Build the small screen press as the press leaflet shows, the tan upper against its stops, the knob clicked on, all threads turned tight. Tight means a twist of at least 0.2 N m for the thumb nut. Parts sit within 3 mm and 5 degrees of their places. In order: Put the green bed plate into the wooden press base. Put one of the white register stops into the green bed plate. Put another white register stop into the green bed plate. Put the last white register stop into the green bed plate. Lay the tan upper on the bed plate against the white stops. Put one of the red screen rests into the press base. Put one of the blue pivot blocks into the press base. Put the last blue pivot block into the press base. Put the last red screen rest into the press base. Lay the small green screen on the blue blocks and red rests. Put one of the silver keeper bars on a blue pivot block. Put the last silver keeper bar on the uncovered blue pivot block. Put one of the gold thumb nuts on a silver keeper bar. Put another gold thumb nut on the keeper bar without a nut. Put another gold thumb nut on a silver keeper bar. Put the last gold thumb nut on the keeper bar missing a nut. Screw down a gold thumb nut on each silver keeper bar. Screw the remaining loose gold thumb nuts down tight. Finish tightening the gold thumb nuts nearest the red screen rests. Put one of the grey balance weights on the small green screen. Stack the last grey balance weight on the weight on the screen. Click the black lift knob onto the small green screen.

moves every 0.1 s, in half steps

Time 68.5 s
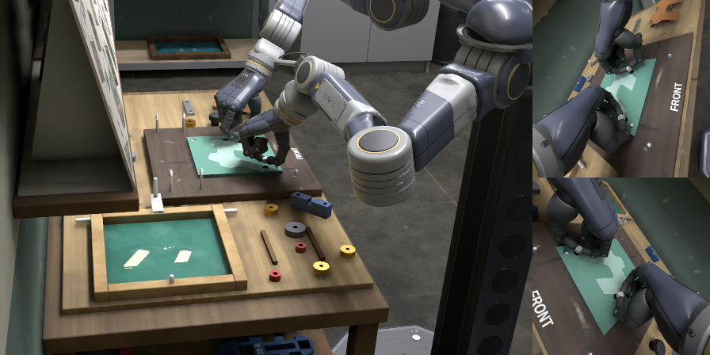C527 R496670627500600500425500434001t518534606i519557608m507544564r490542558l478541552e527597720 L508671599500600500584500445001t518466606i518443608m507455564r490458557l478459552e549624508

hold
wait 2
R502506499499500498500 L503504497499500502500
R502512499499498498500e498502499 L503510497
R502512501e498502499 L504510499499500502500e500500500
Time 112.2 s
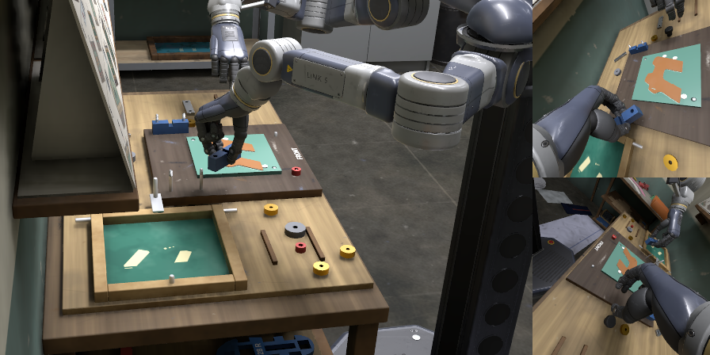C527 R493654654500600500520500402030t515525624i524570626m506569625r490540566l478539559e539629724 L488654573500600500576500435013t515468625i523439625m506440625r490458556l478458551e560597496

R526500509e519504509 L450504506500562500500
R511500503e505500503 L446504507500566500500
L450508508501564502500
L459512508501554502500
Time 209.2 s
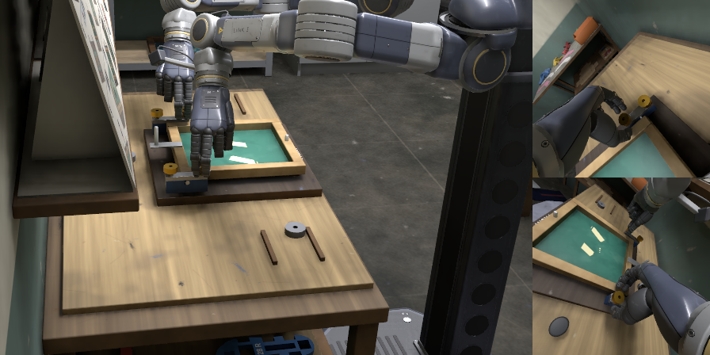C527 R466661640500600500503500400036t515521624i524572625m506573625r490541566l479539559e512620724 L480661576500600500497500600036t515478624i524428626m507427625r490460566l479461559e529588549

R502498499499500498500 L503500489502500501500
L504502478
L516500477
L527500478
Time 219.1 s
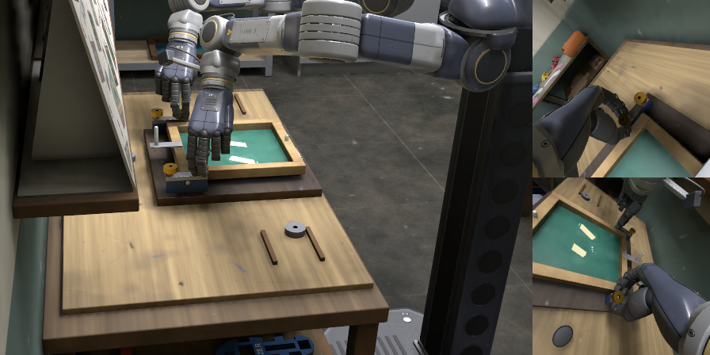C527 R466661640500600500481500402021t515527624i524562626m507562626r490541566l479539559e515619727 L480662576500600500519500598020t516473624i524437626m507437625r490460566l479461559e531587545

R502498499500568500500t502515497i499493498m499495498r500500499l500500499 L504500499501568502500t500495499i499503499m500502499
R502498501501564502500t503526492i498488496m499490495r500500497l500500497 L504498499500564500500t501483495i498509497m499506497r500499498l500499498
R502498499499540502500t503528490i498487495m499487493 L502500501500540500500t502478493i498513496m499508496r500500497l500500497e520490475
R502498499498516501500t502522493i498489496m500488495r500500497l501500497 L501498502500514500500t501480493
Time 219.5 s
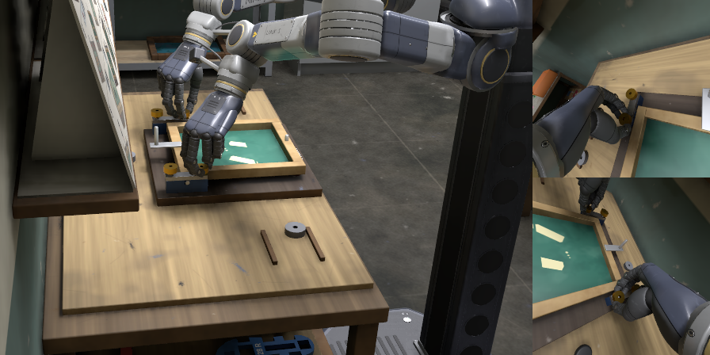C527 R466662640499600500442500419016t514530624i524560625m506563625r490541563l479539557e517613731 L480662576500600500559500581017t516470624i523437625m506440625r490460564l479460558e537583537

R500498500r500500497l501501498 Lt501479493i498514495m500508496r500500497l501500498
Rt503522493l501501498 Li498514495r500500497l501499498
R502498499500504500500t503524492m499488495r500500497l500500498 L502498499501502502500t502476491i498516495m500510495l501499498
R500498500502534499500t504527490i497488496m499487494l500500498e494498495 L500498500500520500500t503473489i498517494m500511495r500500497l500500498
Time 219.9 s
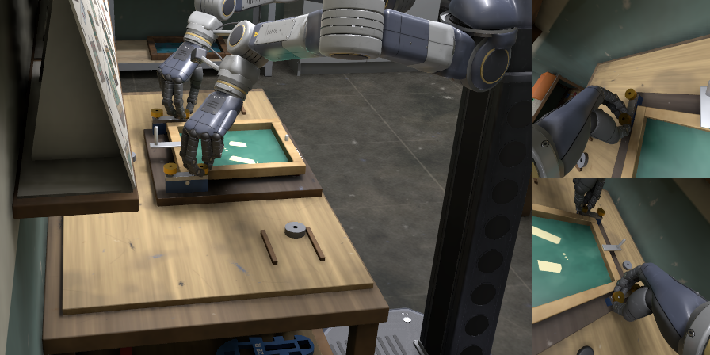C527 R466662640500600500439500420017t514530624i524560625m507563625r490541560l479540554e517613731 L480662576500600500560500580016t515470624i524438625m506440624r491460561l479460555e537582537

R500498500502564499500t504525491i497489496r500501497l500500498 L500498500500540500500t503472489l500500498
R500498500500578500500t503522492i498489496m499488494l500501498 L498498501500548500500r500499497l500500498
R500498500500586500500t503525491i498488496m499487494r500501498 L498498501500552500500l500499498e532494466
R500498500500592500500t504529489i498486495m499485493r500501498l500501499 L500498500502554499500
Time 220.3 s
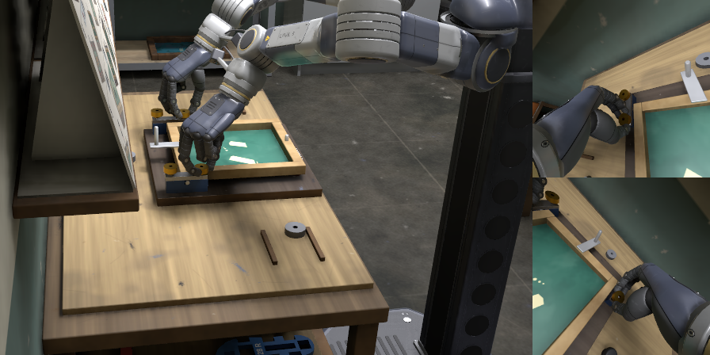C527 R466662640501600501407501464016t515530624i524560625m507563625r490541557l479541552e513611726 L480662576500600499584500555015t514470624i525439625m506440625r491459558l479460552e543581530

R500498500501600502500t504530488i497485495l500501499e449496419 L500498500501538502500r499499499
R500498500501608502500r499501499e448496407 L500498500501514502500
R501498502500612500500 Lt505472488i496515494r499499499l500499499e501498502
R502500501502614499500e461478393 L501498502500500500500
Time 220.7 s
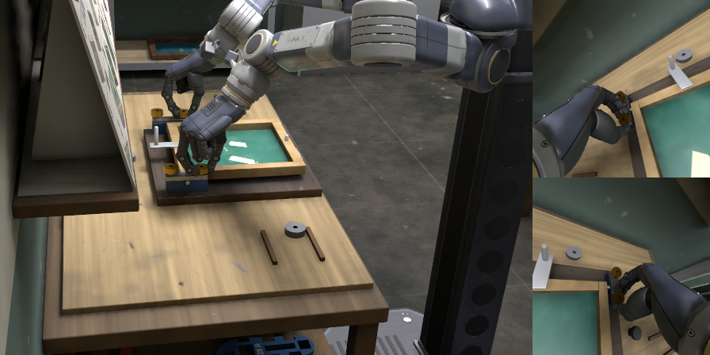C527 R466661640500600499409500542016t514530624i524560626m507562625r490542556l478542551e503611707 L480662576500600500592500540015t515470624i525439625m506440624r490458557l479459551e547581527

R502500501502614499500e469440394 Le497496503
R502500501502610499500e482424401
R502498501500574500500e494446435
R502498501500530500500
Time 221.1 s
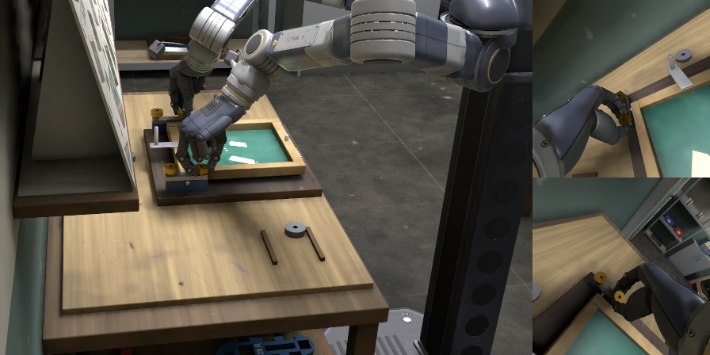C527 R466662640499600501461499592016t514530624i524560626m507563625r490542556l478542551e499599688 L480662576500600500592500539015t515470624i525439625m506440624r490458556l478458551e547580527

Rt505528489i497487495r500501500
Rt504521493i498491496m498488494
hold
Ri498490496
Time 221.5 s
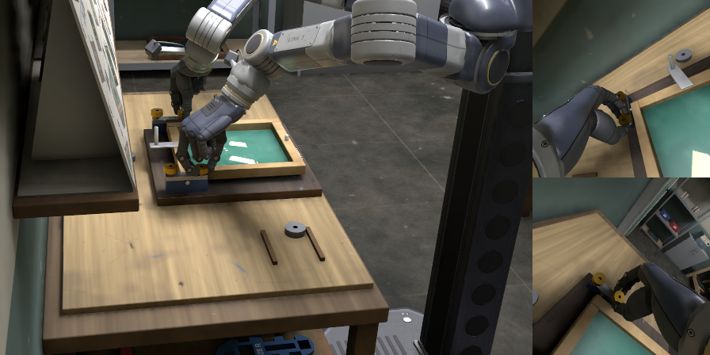C527 R466662640500600501463499593016t515530624i524561625m506563625r490543556l478542551e499599687 L480662576500600500592500539015t515470624i525439625m506440624r490458556l478458551e547581527

hold
R503498503
hold
Rt503523492i498489496
Rt503526490i497487495m500487494
Rt503529489i497486495m500485493
Rt503530488i497485495 L501498502500512500500t506472489i496516494r500499499e504514486
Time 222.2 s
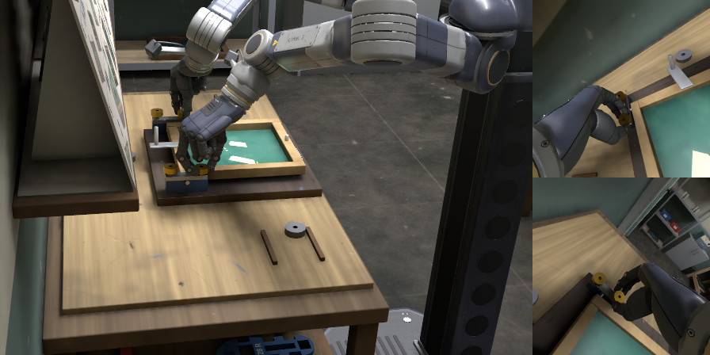C527 R466662640500600500463499593016t515530624i524561625m506562625r490543556l478542551e499599688 L480662576500600500592500539015t515470624i525439625m506440624r490458556l478458551e547581527

L501498502500544500500e528532459
R502498501500500500500i497485494 L501498502502572499500e546550445
L502500501502578499500
L503500503500572500500
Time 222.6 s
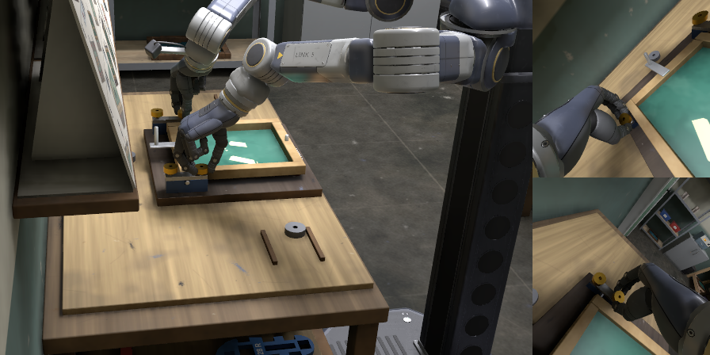C527 R466662640500600501463499593016t515530624i524560625m506562625r490543556l478542551e499598688 L479662576500600500600500495015t518470624i524438625m506441624r490457556l478458551e556588517

L503500503500568500500t501472489m499508496
L503498503500568500500t500479493i497513495m500505498
L503498503500568500500t499481493m500504498r500499500
L503498503501568502500e500584492
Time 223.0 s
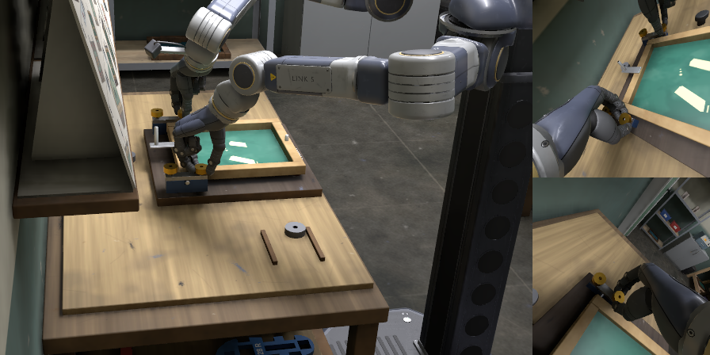C527 R466662640500600500463500593016t515530624i524560625m506562625r490543556l478542551e499598688 L479662576501600500585499447016t519470624i523438625m506441624r490457556l478458551e561596513

L503498503501562502500e494596500
Rt503526490i498488495m499486493 L503498503501536502500
R503498503t502521493i498490496m499489495 L503498503498512501500
Lt498479493
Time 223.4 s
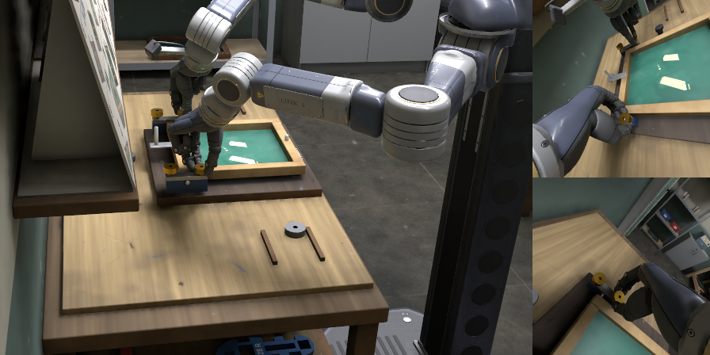C527 R466662640500600500463500593016t515530624i524561625m506562625r490543556l478542551e499598688 L479662576500600501566501425016t519470624i523438625m506441624r490457556l478458551e560609513

Lt498476491i498516494m500506497
Rt503526491i498487496m500487494 L505498503500510500500t499472489i498518493m500508496
Rt503529489i498486495m500485493 L502498501500542500500t499472489
Rt503530488i498485495 L503498503500566500500t499473489m500509496
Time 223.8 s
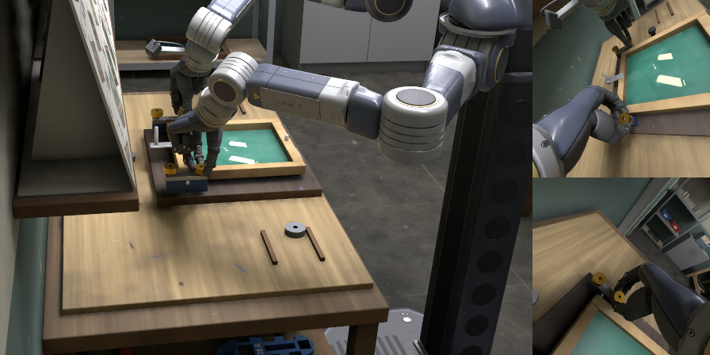C527 R466661640500600500463500593016t515530624i524561625m507562625r490543556l478542551e499598688 L479662576500600500555500417015t518469623i525438625m506441624r490457556l478458551e559611514

L503498503500548500500
Rt502526490i497488495m499486493
Rt502521493i497491497m499489495
hold
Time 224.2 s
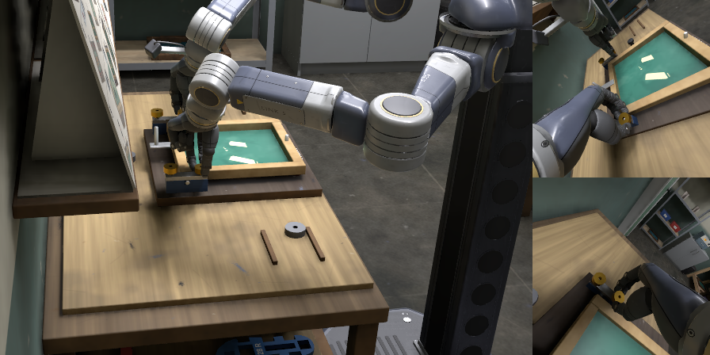C527 R466662640500600500463500593017t515530624i524561626m507563625r490543556l478542551e499598688 L479662576500600501537501407015t518469623i525438625m505441624r490457556l478458551e555614516

Rt501515496i499493498m499492497 Lt498481494i497512496m500506498
R502498501500498500500t500505499i500497499m500497499 Lt499494498i499504499m500502499
R503498503500496500500t500499500i500501500m500501500e501488496 L503498503498498501500t500501500i500499500m500499500
R502498501500490500500t500498500i500502500m500502500 L502498501498490501500t500502500i500498500m500498500
R502498501500480500500t500497500i500503500m500503500 L504498501500478500500t500502500i500497500m500496500
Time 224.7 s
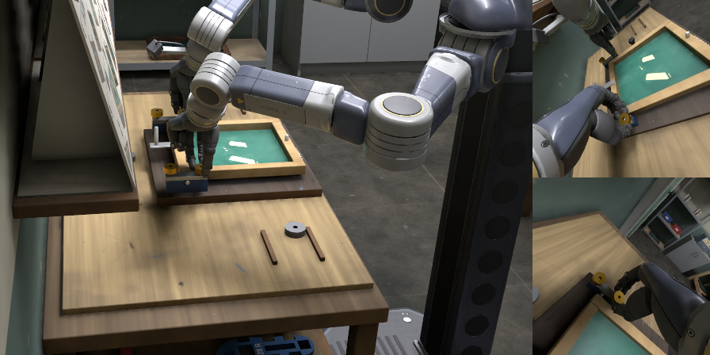C527 R466661640500600501460499591021t515528625i524563626m507564626r490543556l478542551e499596688 L479662576500600500540500408019t518472624i525437625m505439624r490457556l478458551e556614516

R501498502500454500500t500496500i500505500m500504500 L502498501500452500500t500503500i500495500m500494500e524472483
R501500504500430500500i500506500m500504500r500500503l500499501 L502498501498430501500t499504500m501493500r500500503l500501501e527438480
R503498503498424501500t500499500r500498506l501498505 L502498501498424501500t498502501i499497500m501495501r500502506l501502505
R502498501498430501500r500499504l500499504 L502498501501430502500r500504505l500502504
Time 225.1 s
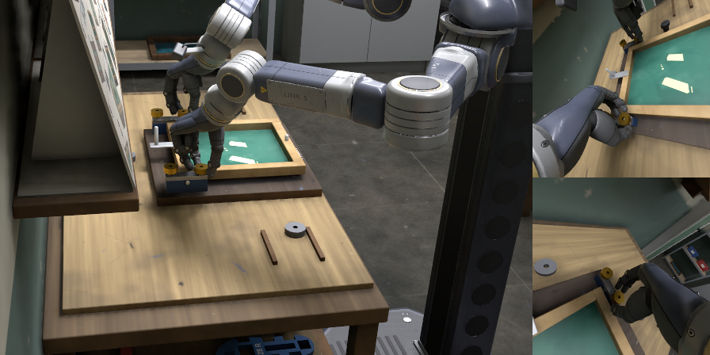C527 R466661641500600500424500564029t515524625i524569626m507569625r490542559l478541553e501593698 L480662576500600499576499435029t517476624i525432625m506432625r490457559l478459552e561603513

R500498500500434500500r500498505l500500504e518486555 L501498502502432501500r500502505l501502504e495424510
R500500500500434500500r500499504l500499504 L500500500502432499500r500499503l500501505
R502500501500434500500r500498503e524494562 L502500501500432500500t499500500r500499503
R502498501498434501500r500500502l501499503 L502498501500432500500r500500502
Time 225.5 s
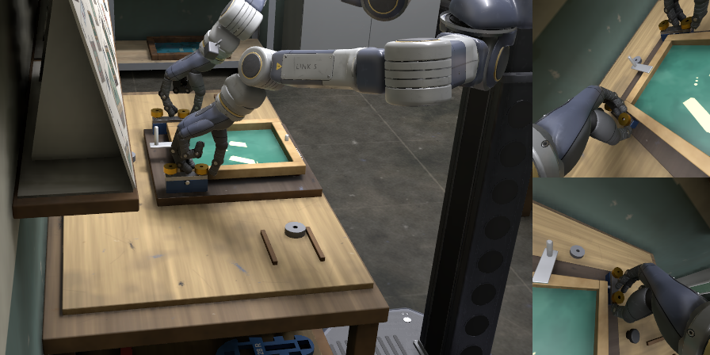C527 R466662640500600501402500519029t515525625i524569626m507569626r490540564l478539558e505590711 L480662576500600500598500480029t516476625i524431625m506431625r490459564l478461559e558590516

R501498502498428501500r500500502e534498565 L500498500500426500500e458484533
R501500502499416498500 L498500501500416500500m500499500r500501501
R501500502500414500500e538504560 L500498500500412500500e436496554
R502498501498422501500 L501498502500420500500
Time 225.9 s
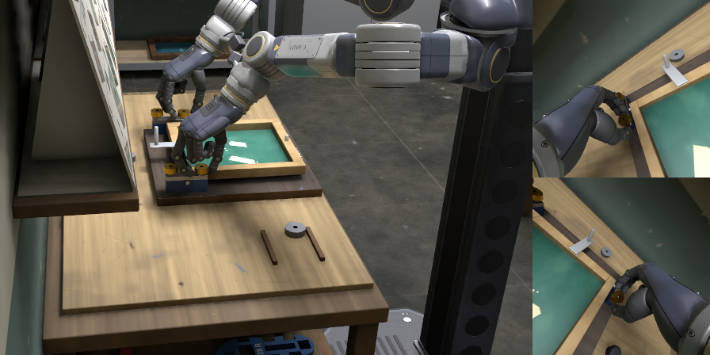C527 R466662641500600501409501460029t515525625i524569626m507567625r490540566l479539560e513590724 L479662576500600500592500540029t515476625i524431625m506431625r490460566l478461560e547587524

R502498499498430501500 L502498499500428500500
R499498498500432500500m500501500 L504500499500432500500e452506551
R499498498500434500500 L504500499499434498500
R502498499498434501500e498582507 L502500501499434498500
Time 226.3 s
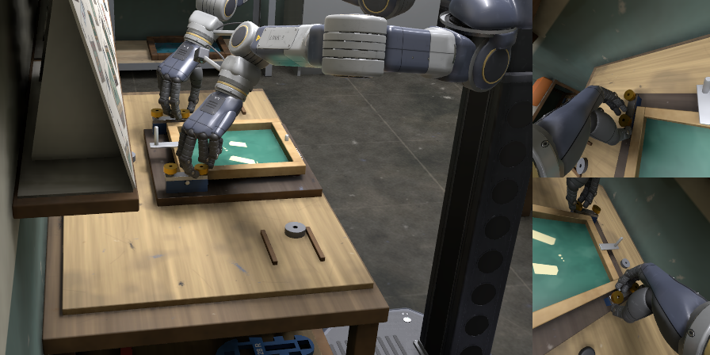C527 R466661640500600501441501420029t515525625i524569626m507569625r490540566l479539560e516596730 L479662576500600500559500581029t515476625i524431625m506431625r490460566l478461560e537589534

R502498499500430500500e495612497 L502500501500430500500
R502500501500420500500e484602473 L502500501500420500500
R504502501500416500500 L502500499499420498500e467506559
R504500499501446502500 L504500499499448498500
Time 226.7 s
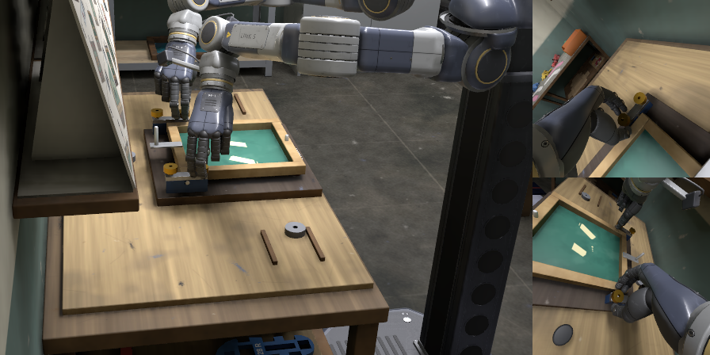C527 R466662641500600500494500400029t515525625i524569626m507569625r490540566l479539560e513616726 L479662576500600500505500600029t515476625i524431625m506431625r490460566l478461560e529592546

R503498497501480502500 L502496499
hold
hold
R502500499502502499500t500505500i500494500m500496500 L504500499t500494500i500504500m500504500
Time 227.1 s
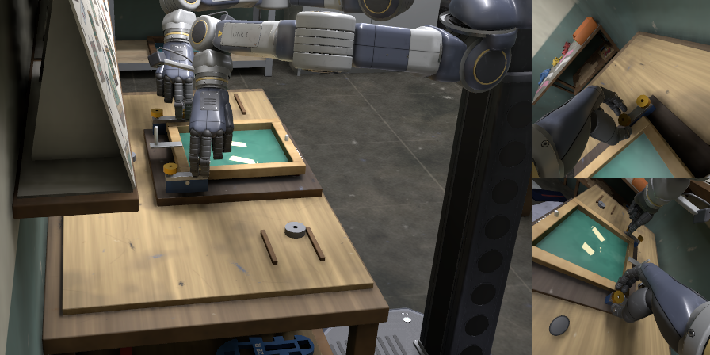C527 R466661640500600500503500400029t515525625i524569626m507569625r490540566l479539560e512616724 L480662576500600500497500600029t515476625i524431625m506431625r490460566l478461560e529592548

R500500500502504499500t500506500m500495500 L504500499502502501500t500493500i500505500m500505500
R502498499500504500500t500506500i499493500m500495500 L502500499502504501500i500505500m500505500
R504498499500506500500t500505500i499493500m500495500 L502498499500506500500t500499499i500505500m500505500
R502498499500514500500t500500499i500498499m500495500 L504498499500514500500t500500499i500501500m500505500e503490497
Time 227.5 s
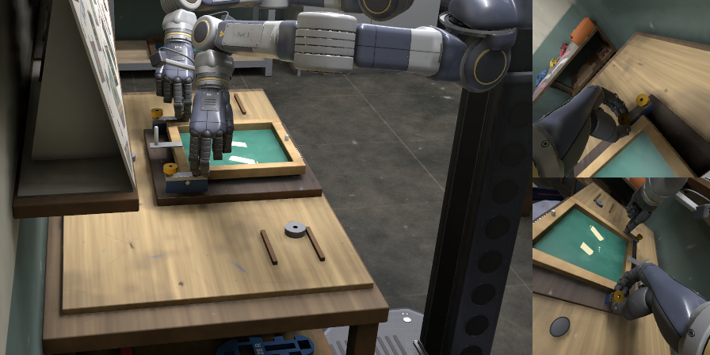C527 R466661640500600500500500400020t514529625i524564627m507563625r490540566l479539560e513616725 L480662576500600500500500600020t515472625i524436626m506436626r490460566l478461560e529592547

R502498499500526500500t501507498i499495498m499498499 L502500499500526500500t501487496i499505498m500504498r500500499l501500499
R502500499501546502500t502520494i498490497m499494497r500500497l500500498 L502500499500546500500t502474492i498510496m500508496r500500497l501500497
R502500499501562502500t504531489i497485495m499489494l501500497 L502498499501562502500t504466487i497515495m499512494e525480464
R502498499500568500500t506533487i497483494m499487494r500500497 L501498498501568502500t503469487m499512494r500500497l501500497
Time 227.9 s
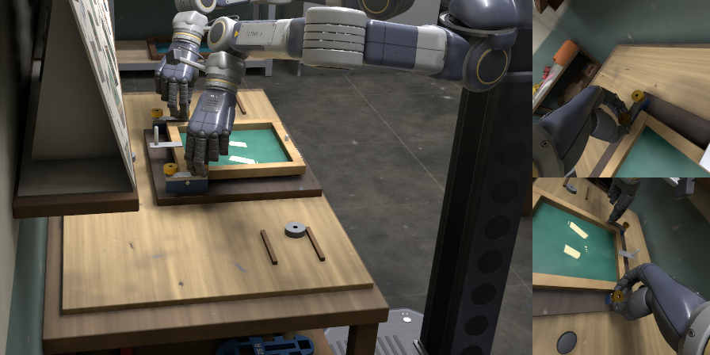C527 R466662641500600501468501405016t513531624i524562626m506562625r490540564l479539558e516613729 L480662577500600501532499595016t517468624i524436625m506438625r490460563l479461557e533588542

R501498498500564500500r500500497l501501497 L499498498500564500500t500470487i498516494r500500497l501499497
R501498498500540500500i497482493m500486494r500500497 L498498499500540500500t497471488i498517494
R499498498498516501500m500487494r500500497l500500498 L498498499501516502500t495472488r500500497l500500498
Rr500500497l500500498 Lt494472488l500500498
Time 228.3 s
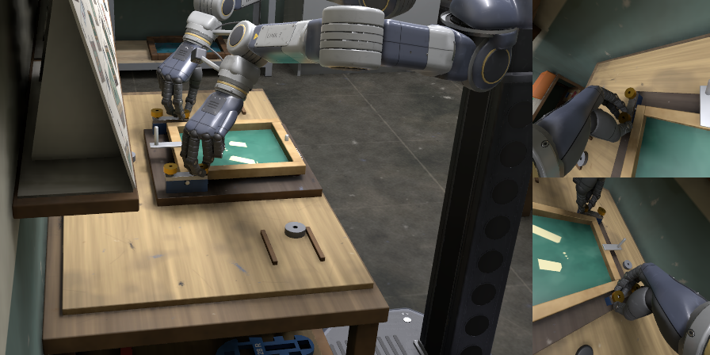C527 R466662640500600500440500420015t512531624i523562626m506561625r490540561l479540555e517608731 L480662576500600500560499580014t521467624i524437625m505440624r490460560l479460554e537586535

R501498498500500500500 Lr500499497l500500498
R501498498500504500500t508532486r500501497l500501498
R502498499502532499500e496518495 Lt493472488l500499499
R500498500502564499500e491552484 Lr499499499
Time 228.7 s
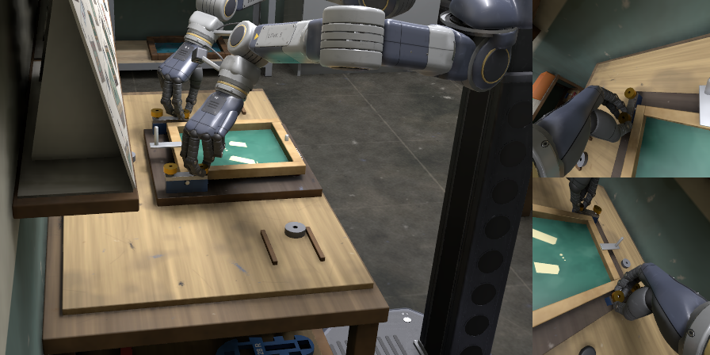C527 R466662641500600501433501426015t512531624i523562626m505561625r490541557l478540553e516609731 L480662576500600500560500580014t520467624i524437625m505440624r490459557l479460552e537586535

R499498498500580500500r500501499l500501499e486584467
R500500500501596502500e473590437 Lt492472488r500499499l500499499
R500500500501600502500
R498498501501564502500t510532487r499501499l500501499
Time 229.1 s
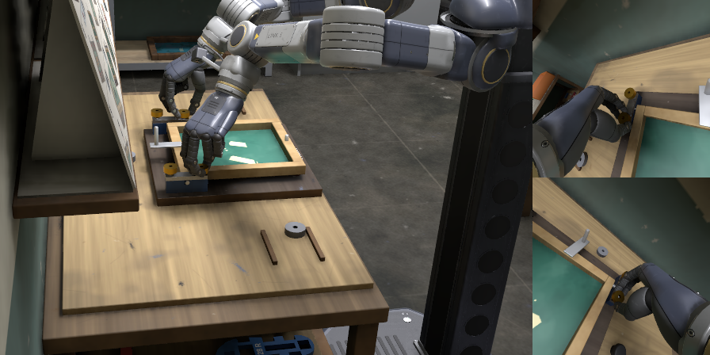C527 R466662640500600500401500484015t510531624i523561626m505562625r490542557l478541552e512625720 L480662577500600501560500580014t519468624i524437625m505439624r490458556l478459551e537586535

R498498501502524499500 Lt492472487m501510495r499499499
hold
Rt514532486r500501500
Rt510524492i498489496m500490496 Lt497480493i498511496m501508497
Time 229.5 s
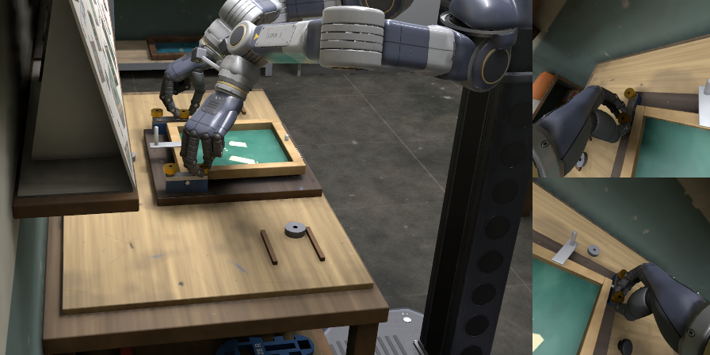C527 R466662640500600500400500494015t509531624i523561625m506562625r490543556l478542551e510625718 L480662577500600501560499580015t517468624i524437625m505439624r490457556l478459551e537586535

Rt503507499i500497499m500497499r500500499 Lt499494498i500503499m500503499
Rt499499500i500501500m500501500r500499500 Lt501501500i500499500m500499500
Rt500498500i500502500m500502500 Lt500502500i500498500m500498500
Rt500498499i499504500m500504500 Lt499502500i500496500m500496500
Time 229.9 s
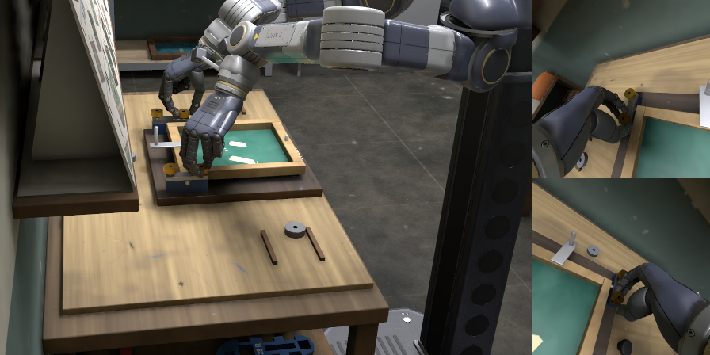C527 R466661640500600500400500494020t509528625i524562625m506563625r490542556l478542551e510625718 L480662576500600501560500580019t519471624i524435625m505437624r490457556l478459551e537586535

Rt501497499i500505500m500505500l500500501 L500498500t499504500i500495500m500495500r500500501
Rt503492499i500509500m500509500r500500503l500499501 Lt498509500i500493500m500490500r500501502l500501501
Rt505493500m500506500r500499504l500498503 Lt497508500m501493501r500502506l501502505
Rt504496501r500499507l501498506 Lt498504500r500501504l500501504
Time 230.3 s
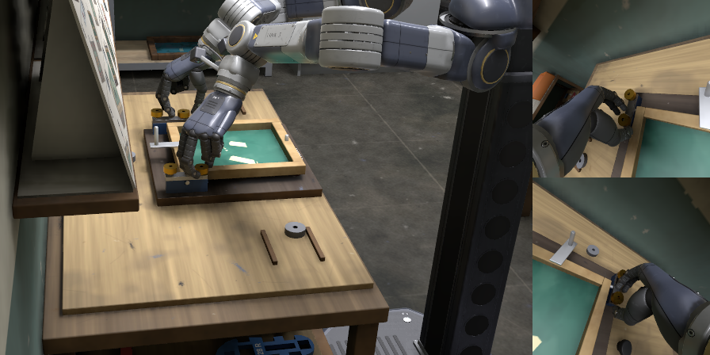C527 R465662640500600501400500495035t512521624i523570625m506571625r490542558l478541552e510625718 L479662576500600501560500580035t517478624i524428625m505428625r490459558l478460553e537586535

Rt503500501l501499503 Lr500501506l500501503
Rr500499504l501498503 Lr500500505l500500502
Rr500500502l501499503
R502494499500498500500r500500502 L502494499l501500502
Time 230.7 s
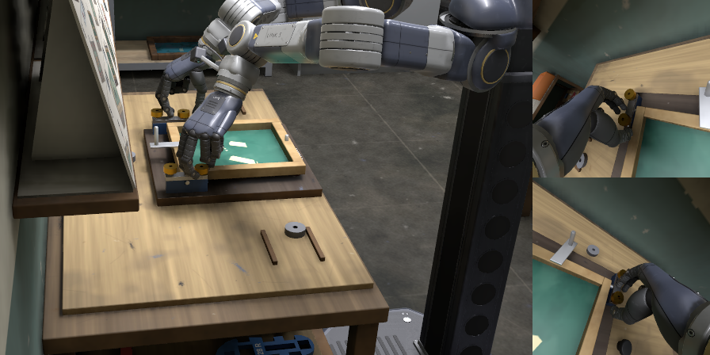C527 R465662640500600501400500495036t515521625i523572625m506572625r490540564l479539557e510625718 L480662576500600501560500580036t516479624i524427625m506427625r490459565l478461556e537586535

R502474499500494500500r500500502 L502478499500498500500r500500501e503482503
R498458499500484500500l500500501 L498462499500492500500l501500502
R491460498500462500500 L484456496500476500500
R484470496500440500500 L473462493500458500500
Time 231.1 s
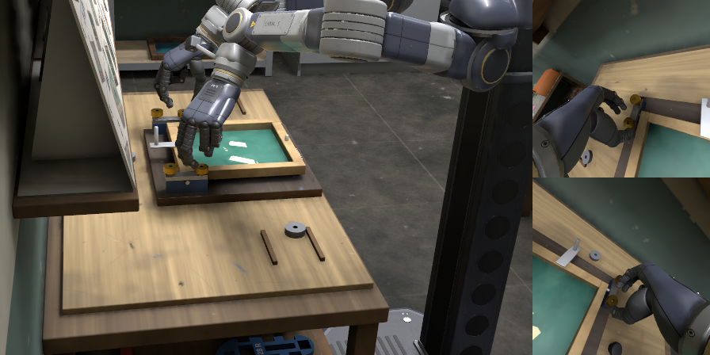C527 R465655640500600501402500479036t515521625i523572625m506572625r490540566l479539559e511622720 L478655576500600501553500585036t516479624i524427625m506428625r490459566l479461559e537583537

R478480496500424500500m501501500 L462478492500444500500l500500501
R474486495498416501500 L458496491500438500500e459522560
R476492495498416501500 L464512492500446500500e463524559
R477500494498418501500 L473518493500458500500
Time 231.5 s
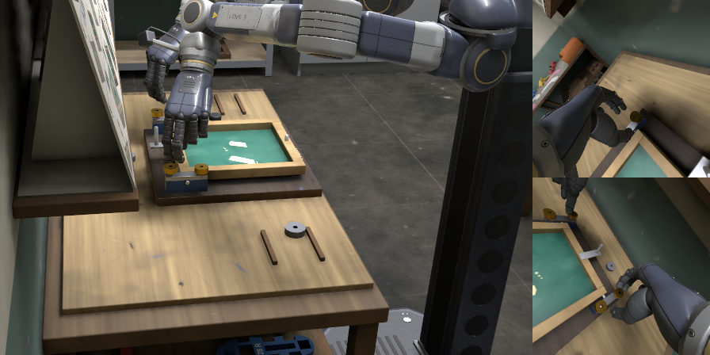C527 R459652639500600501431501427036t515521625i523572625m507573625r490540566l479539559e513622723 L469654574500600501513499599036t516479624i524427625m506428625r490460566l478461559e529587549

R479506493500418500500 L484516494498472501500
R479512493500420500500 L491510496498484501500
R484516494498432501500 L497506497500492500500
R488516495498446501500e478494461
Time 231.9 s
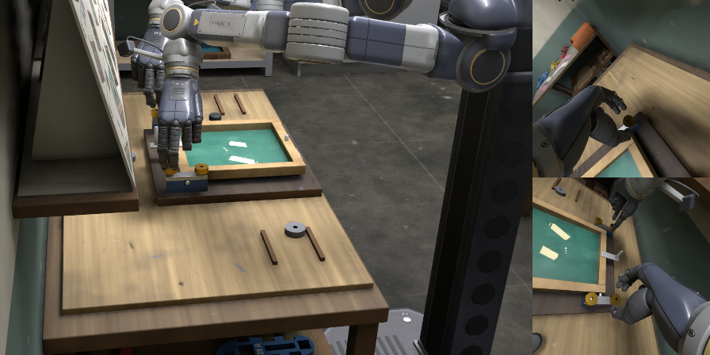C527 R454654638500600500482500402036t515521625i523572625m507573625r490540566l479539559e509624715 L466656573500600500498500600036t516479624i524427625m506428625r490460566l478461559e526591553

R493510496501462502500
R496504499501476502500
hold
hold
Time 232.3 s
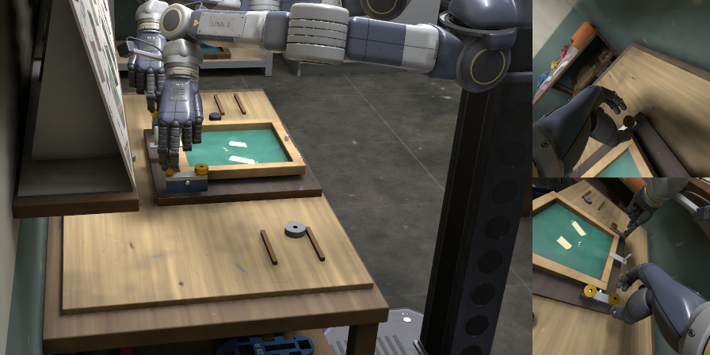C527 R452656637500600500502500400036t515521625i523572625m507573625r490540566l479539559e506623711 L466656573500600500497500600036t516479624i524427625m506428625r490460566l478461559e526590553

hold
hold
hold
R502510499500498500500 L502508499
R499520498 L502518501
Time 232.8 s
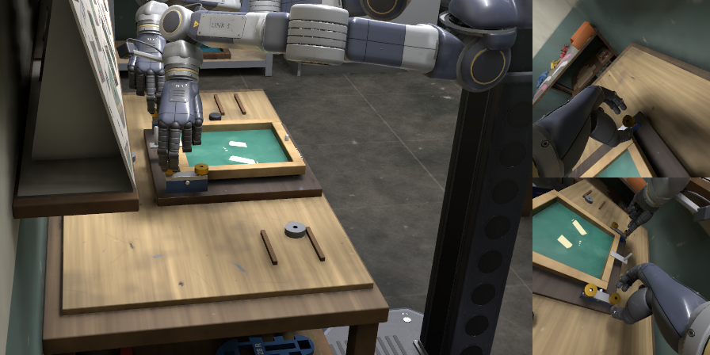C527 R452658637500600500503500400036t515521625i523572625m507573625r490540566l479539559e506623711 L466658573500600500498500600036t516479624i524427625m506428625r490460566l478461559e526591553

R499522498 L502520501
R502516499 L502514499
R502508501 L502506499
hold
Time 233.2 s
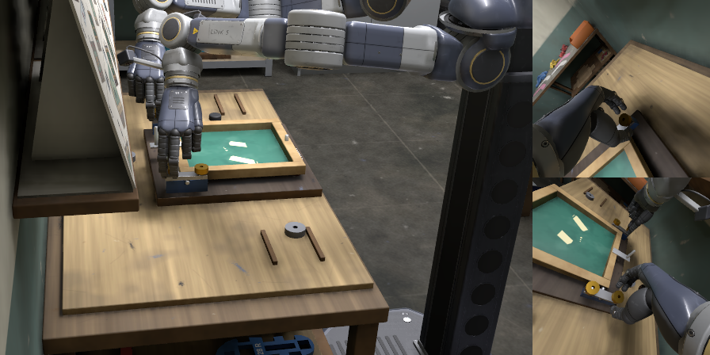C527 R452661637500600500503500400036t515521625i523572625m507573625r490540566l479539559e507625710 L466660573500600500497500600036t516479624i524427625m506428625r490460566l478461559e526593554

L502500501
hold
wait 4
R503498497
hold
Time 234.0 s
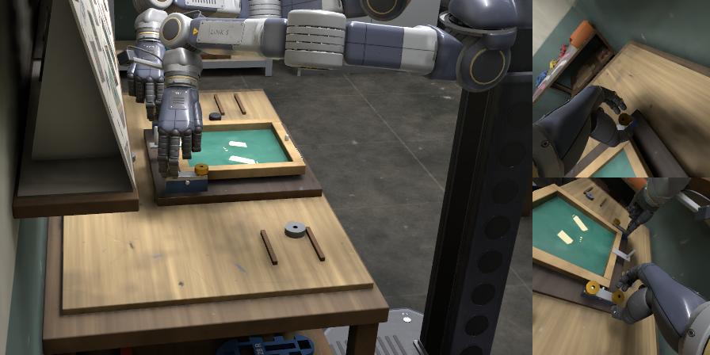C527 R452661637500600500503500400036t515521625i523572625m507573625r490540566l479539559e507625710 L466661574500600500498500600036t516479624i524427625m506428625r490460566l478461559e526593554

hold
hold
R504498499 L503500489
R503498497 L507500479498498501500
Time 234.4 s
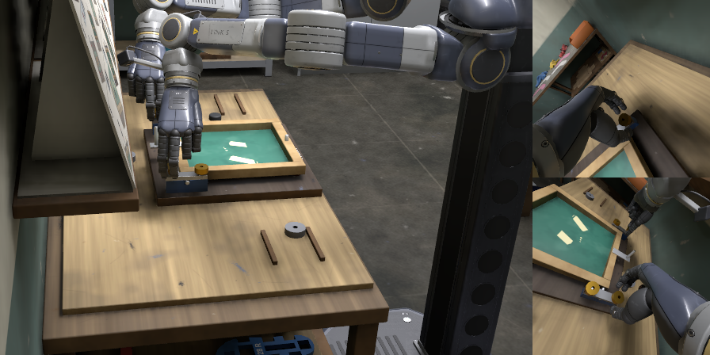C527 R452661637500600500503500400036t515521625i523572625m507573625r490540566l479539559e507625710 L466661573500600500498500600036t516479624i524427625m506428625r490460566l478461559e526593553

L518500476
R503500497 L527500478t499499500
R504498491 L523500471500500500500
R507498481 L508498462t498494499e511492480
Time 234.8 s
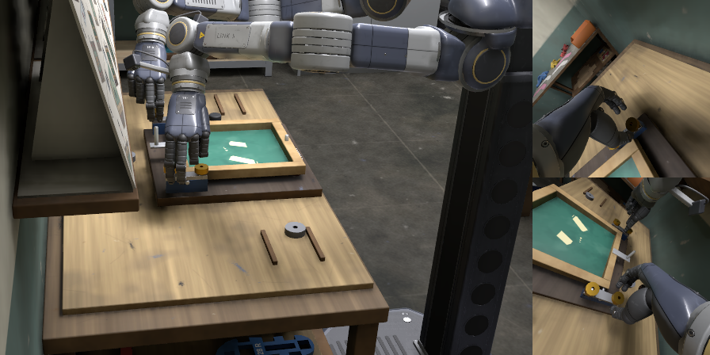C527 R452661636500600500503500400036t515521625i523572625m507573625r490540566l479539559e506625710 L470661568500600500497500600041t515484625i524427625m506428625r490460566l478461559e528592548

R516498477 L489498464t500493499
R526500476t501502500 L473498472t502492499
R520500469t501505499 L466498491t506493500
R508500462t501508499 L466500512t508497500
